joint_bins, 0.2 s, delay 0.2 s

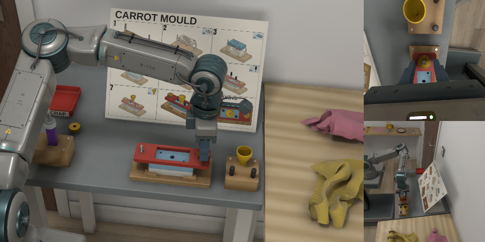R joints -8 68 -89 103 69 84 165, 426 -342 92, 1 -1 -100, -98 -18 -1, 39. Torso joints 445. Base. Camera -459 -434 982, 73 12 -67, 19 -98 3

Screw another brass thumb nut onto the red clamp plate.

113 120 127 136 122 123 86 91 129 128 128 128
